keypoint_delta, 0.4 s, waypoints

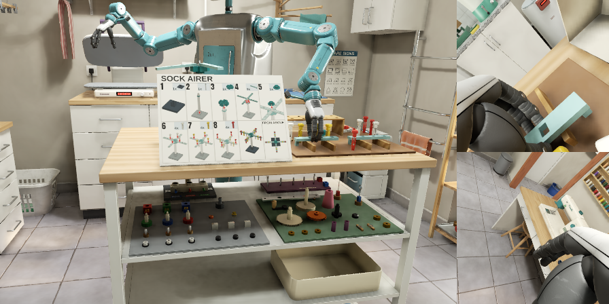R -658 -32 1927, 0 100 0, -59 0 -81, 96, tips 15 -12 123, 21 106 124, 4 106 125. L 316 284 1241, 1 100 0, -19 0 98, 19, tips 15 -31 124, 24 -65 125, 7 -65 125. Base. Camera 1208, 1 27 96, 100 -2 0

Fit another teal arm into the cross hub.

L497346466498500489489501517t502486496i499508498m500507497
